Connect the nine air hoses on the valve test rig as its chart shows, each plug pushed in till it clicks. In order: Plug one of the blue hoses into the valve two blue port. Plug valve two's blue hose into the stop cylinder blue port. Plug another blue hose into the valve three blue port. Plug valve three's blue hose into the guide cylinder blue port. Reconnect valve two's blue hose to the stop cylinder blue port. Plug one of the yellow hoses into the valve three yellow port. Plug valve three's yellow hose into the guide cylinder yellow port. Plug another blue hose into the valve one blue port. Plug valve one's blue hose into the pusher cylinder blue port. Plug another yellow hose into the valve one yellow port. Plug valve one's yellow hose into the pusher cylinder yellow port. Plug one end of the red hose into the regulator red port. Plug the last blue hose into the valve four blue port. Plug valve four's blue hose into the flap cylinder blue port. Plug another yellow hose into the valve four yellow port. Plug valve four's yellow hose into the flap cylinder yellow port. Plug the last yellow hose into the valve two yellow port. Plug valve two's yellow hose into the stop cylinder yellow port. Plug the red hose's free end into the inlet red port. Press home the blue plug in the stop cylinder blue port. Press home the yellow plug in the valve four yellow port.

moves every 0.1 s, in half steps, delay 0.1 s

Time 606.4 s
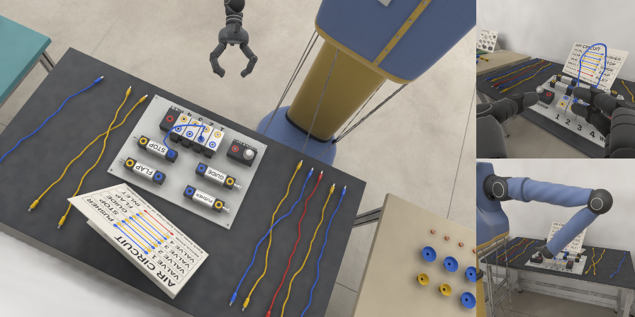C571 R518753419499530405400497500056t500460664i515538666m485539666e469642545

hold
hold
hold
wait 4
R503500499 B500499502
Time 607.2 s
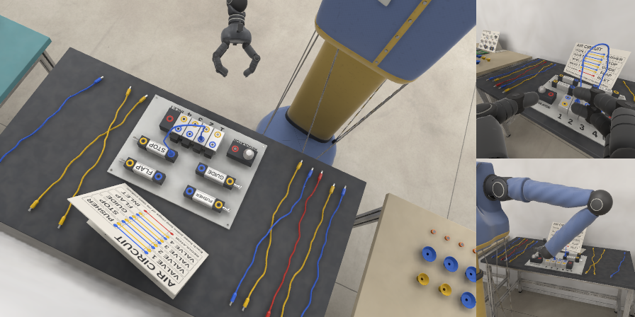C571 R519753419499530405400497500056t500460664i515538666m485539666e469642545

B500495510
B499488523
B498480537
B498474550
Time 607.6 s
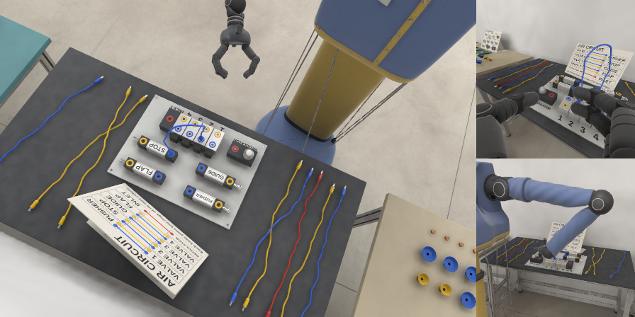C571 R518753415503530405400496495056t500460664i515538666m485539666e460643538

R499498502 B499467562
B499463570
B498461575
B498460575
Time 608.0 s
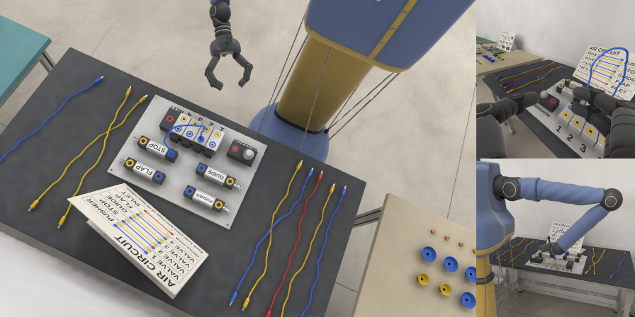C571 R513753402521530407403497477056t500460664i515538666m485539666e433642510

B499460575
B499464569
B499468560
B499473551
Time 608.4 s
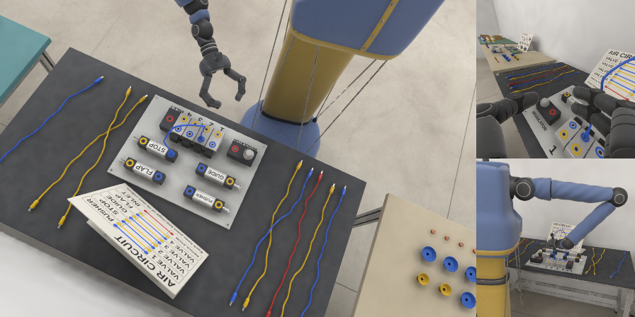C571 R512753386540530413410497458056t500460664i515538666m485539666e412642476

B499481537
B499488522
hold
hold
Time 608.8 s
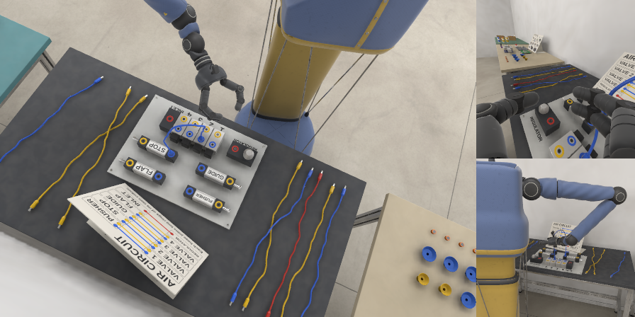C571 R513753378548530417414497449056t500460664i515538666m485539666e406642462

hold
hold
hold
R498502473
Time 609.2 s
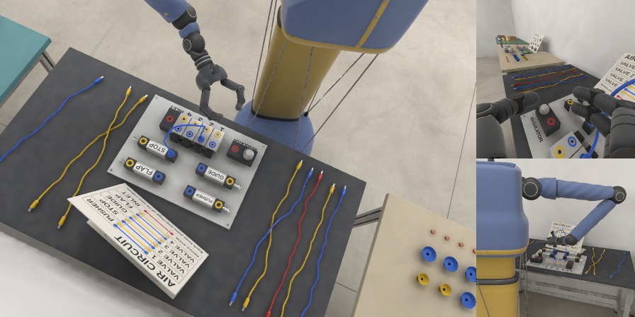C571 R513753378547530417414497449056t500460664i515538666m485539666e406642462

R502504444502500501500
R517512418512506503500
R534518408526514506500
R553524410531520509500
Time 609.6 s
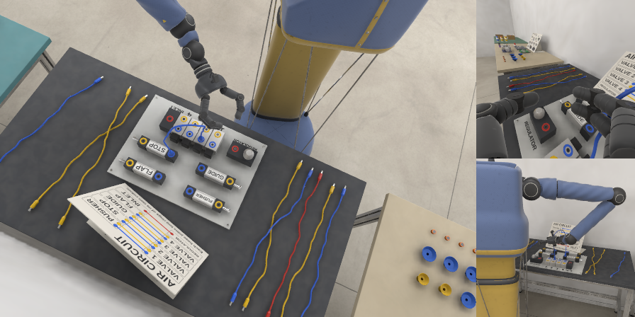C571 R514756365545535418412499452056t500460664i515538666m485539666e406649460

R562526420532524511500
R567526433530526511500
R572526443529528508500
R570526453526528506500e537632438
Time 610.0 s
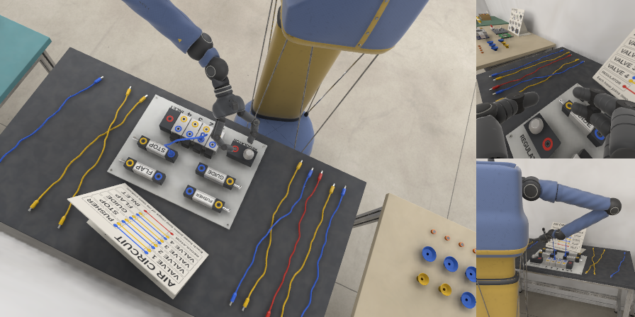C571 R526763349528555421405502468056t500460664i515538666m485539666e410674453

R567526459523528503500e547630431
R566526463523530503500e556630430
R566528467523530501500
R553520477520524500500
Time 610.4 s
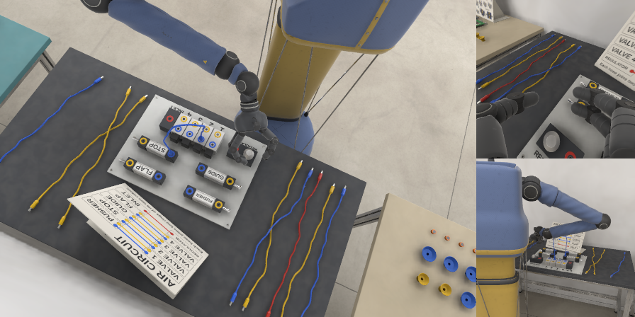C571 R539769340512568427401505488056t500460664i515538666m485539666e422702438

R533510488513516501500
R518504499506510500500
R514504502504506500500
R514504502504504500500
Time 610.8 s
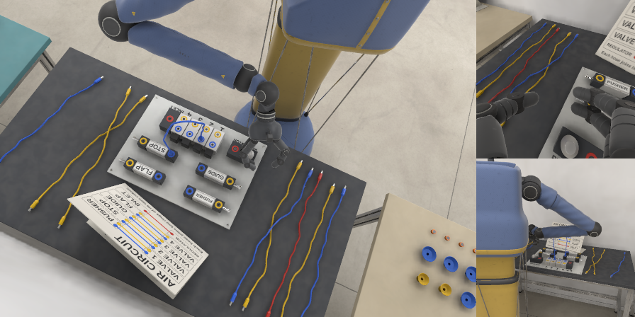C571 R545772337505573432400506500056t500460664i515538666m485539666e428711432

R515504500504504500500
R517504501504506500500
R517504501504506500500
R526502500504504500500e517530516
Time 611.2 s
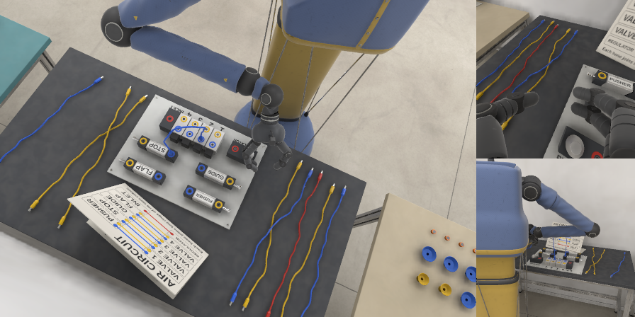C571 R548773336502576435400506504056t500460664i515538666m485539666e430714429

R529500497503504499500e532556548
R521502502504504500500e543570572
R511504505504506500500e551574585
R516502498e574592592
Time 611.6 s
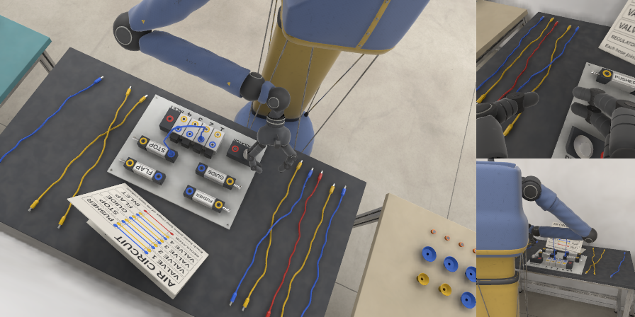C571 R551773334501578437400507507056t500460664i515538666m485539666e439727440

R523504497503504499500e602610602
R513504499504506500500e617606608
R497506501506508500500e606580593
R499508502506508500500e580554558
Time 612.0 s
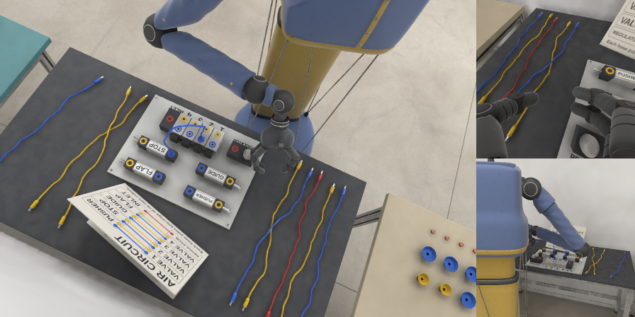C571 R554775334500580440401508510056t500460664i515538666m485539666e464750462

R506504496504508502500e551532517
R507498490502506501500
R509502493504504500500e541524506
R517506501504504500500e536522502
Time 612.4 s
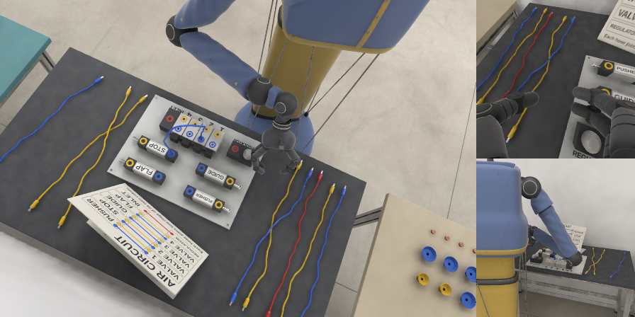C571 R554776333497582443401508515056t500460664i515538666m485539666e477757467

R515502500504506502500e515510485
R518504494506508500500e539520490
R538516492517514496500e592550487
R555522488525520493500e621560466
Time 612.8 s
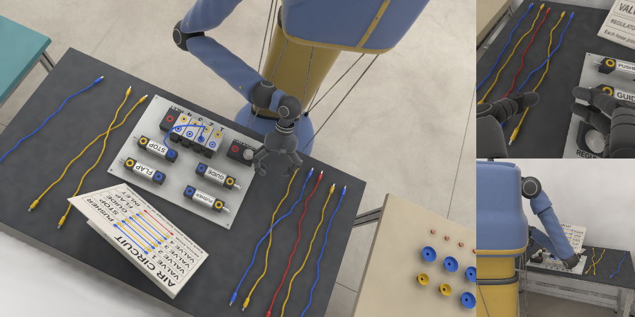C571 R557778332495585447402507521056t500460664i515538666m485539666e485762462

R565526486531522494500e637560454
R566528487534520492500e639550448
R565530490534520492500e636540451
R565530495535518493500e629530450
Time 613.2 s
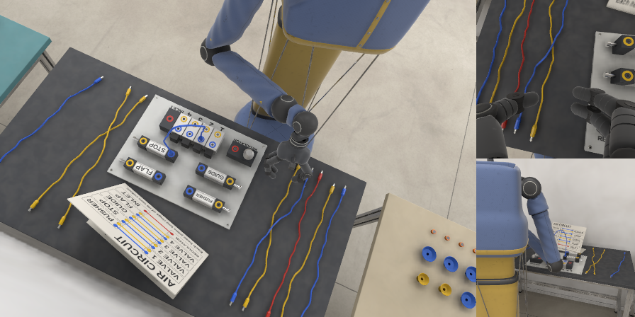C571 R569784330494594468407507536056t500460664i515538666m485539666e513773452

R565530499535516493500
R566532504534516491500
R573538513530514491500
R575542523525510493500e591506499
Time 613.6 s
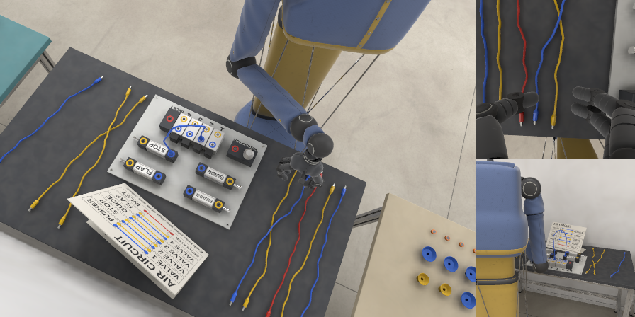C571 R583792330499600492413502549056t500460664i515538666m485539666e537776445

R567538532514506497500e549504512
R557534539e512502523
R540528539
R527518533
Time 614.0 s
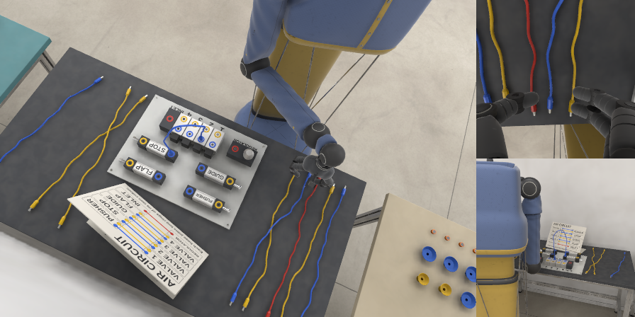C571 R596800337500600501414499552056t500460664i515538666m485539666e542777448

R515508517
hold
hold
hold
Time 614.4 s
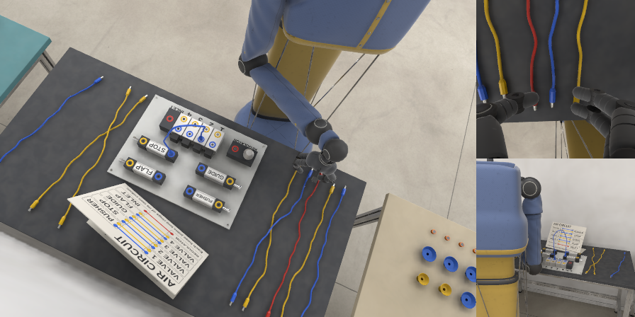C571 R598802340500600501414500552056t500460664i515538666m485539666e541777449

R503512503498498499500
R505526504498496499500
R505530504
R504526502500498500500
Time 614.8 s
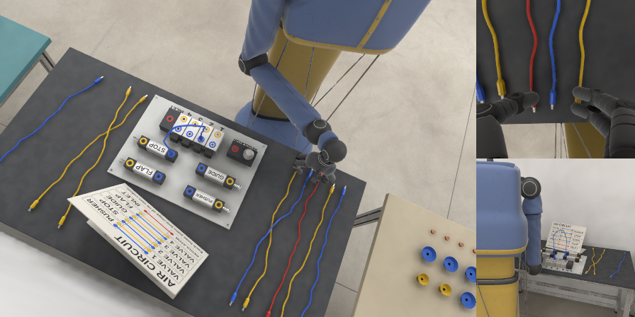C571 R599806340501600501414500550056t500460664i515538666m485539666e541777451

R502520501
R502514501
R503510503
R501506503
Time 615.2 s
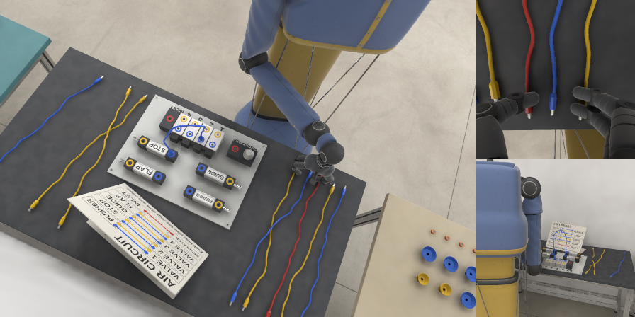C571 R599809340501600501413500550055t500460664i515538666m485536665e541776452

R496504505m500503501
R491502507
R487502510m500504502
R490502509m500504502
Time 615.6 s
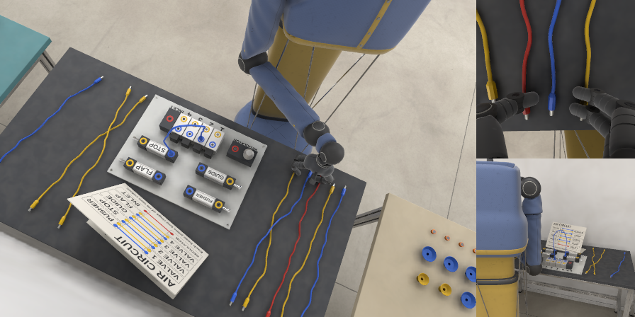C571 R598810341500600501413500550055t500460664i515538666m485536665e540776453

R501504503
R513504495m500505502
R522504490m500506503
R524502489
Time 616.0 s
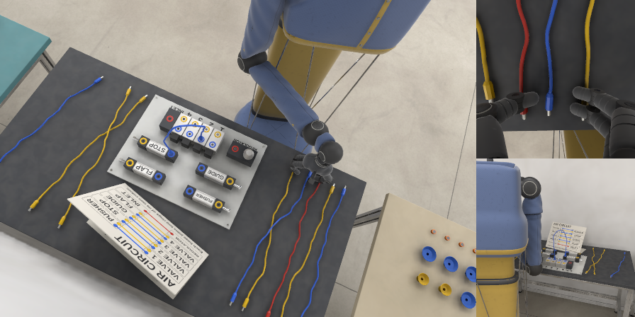C571 R599810341500600501413499550056t500460664i515538666m485539666e541777451

R524498490
R523498492
R516500494m500498500
R507498499t500503497i500496494m500493494
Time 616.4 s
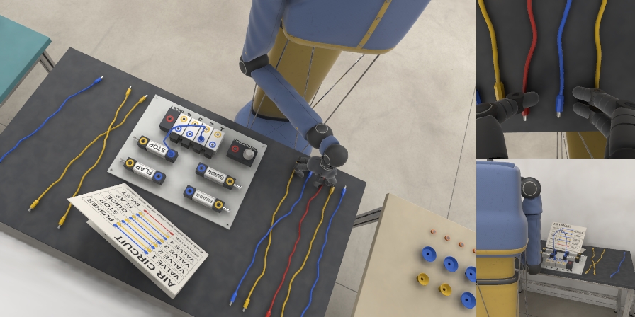C571 R603810338500600501413500550058t500460664i515538666m485543667e542777448

R498490504t500505494i500495494m500492493
R495480507i500495495m500493494
R492474508i500496499m500495498
R492472508m500496499e502500505
